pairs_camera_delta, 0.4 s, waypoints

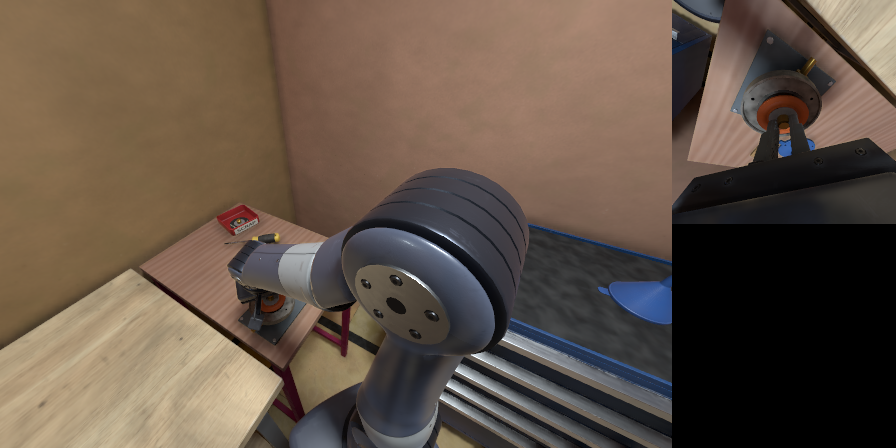R -171 185 609, -12 51 85, -94 22 -26, 17. Base. Camera 612, 0 -77 -64

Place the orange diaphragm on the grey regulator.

position x=+0 y=+11 z=+9 rotation rx=+0.0 ry=+0.0 rz=+0.0 grip=-4
